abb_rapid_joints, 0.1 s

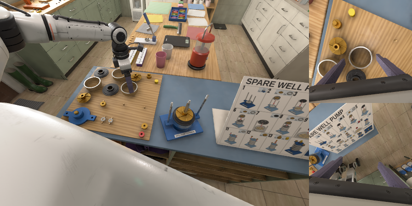R joints 148 70 -115 100 -65 115 -119, 360 -400 1201, 0 0 -100, -48 -88 0, 128. L joints 97 50 -115 82 97 -71 -18, 519 342 887, 0 0 -100, -75 -67 0, 112. Torso joints 399. Base. Head 23 54. Camera 137 28 1358, 54 23 -81, 39 -92 0
T_ROB_R: MoveAbsJ [147.8,69.7,-115.4,100.4,-65.3,115.4,-119.5], vmax, fine, tool0;
T_ROB_R: g_MoveTo 128.0;
T_ROB_L: MoveAbsJ [96.7,50.2,-114.9,82.4,97.2,-71.0,-18.2], vmax, fine, tool0;
T_ROB_L: g_MoveTo 111.5;
Set_torso [399.3];
Set_base [0.0,0.0,0.0];
Set_head [22.8,54.4];

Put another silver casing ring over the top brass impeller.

T_ROB_L: MoveAbsJ [93.9,50.0,-115.0,81.5,96.1,-68.5,-18.4], vmax, fine, tool0;
Set_head [22.7,54.3];
